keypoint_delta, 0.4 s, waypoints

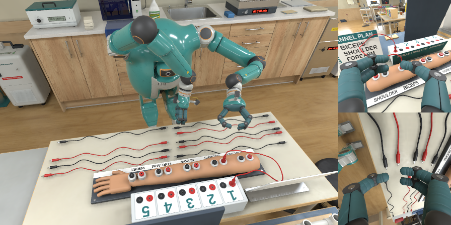R 36 715 729, -18 95 -26, 18 -23 -96, 21, tips 0 -20 130, 12 19 131, -12 18 130. L 250 583 552, -14 32 -94, -98 10 18, 21, tips 0 20 129, 12 -19 131, -12 -19 131. Base. Camera 780, -1 67 74, 100 1 0

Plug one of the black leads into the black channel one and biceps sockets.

R500500500499501504501499496t500500500i500500501m500500500 L569452545496571546486555527t500500500i500500500m500499500 B500500500
